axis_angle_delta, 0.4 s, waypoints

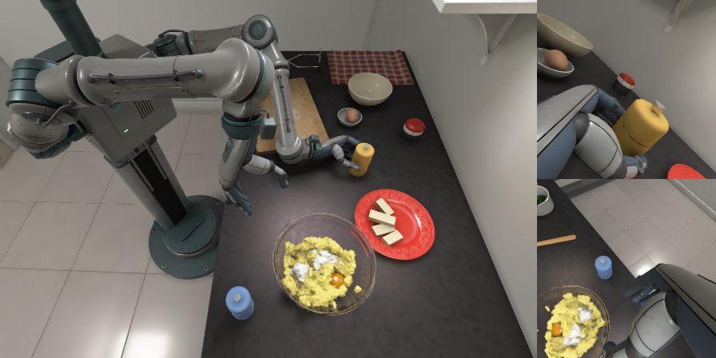R 635 -46 275, 51 24 -83, -42 -77 -48, 69, tips 15 6 122, 21 89 123, 3 89 123, -12 90 120, -28 90 104. L 707 334 52, 96 6 -26, 6 -100 -1, 48, tips 15 -15 123, 21 -77 123, 5 -78 124, -12 -78 119, -27 -72 108. Camera 807 -244 714, -35 44 -83, 80 60 -2

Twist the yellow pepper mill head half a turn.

right position: 0.0 0.0 0.0; gripper: 6.9; thumb: 0.0 -0.1 0.0; index: 0.0 0.0 0.0; middle: 0.0 0.0 0.0; ring: 0.0 0.0 0.0; little: 0.0 0.0 0.0
left position: 0.0 0.0 -0.1; rotation: 0.22 0.96 -0.20 0.1; gripper: 7.9; thumb: 0.0 1.7 -0.2; index: 0.0 -1.7 -0.1; middle: 0.0 -1.7 -0.1; ring: 0.0 -1.7 0.0; little: 0.0 -1.9 -0.4
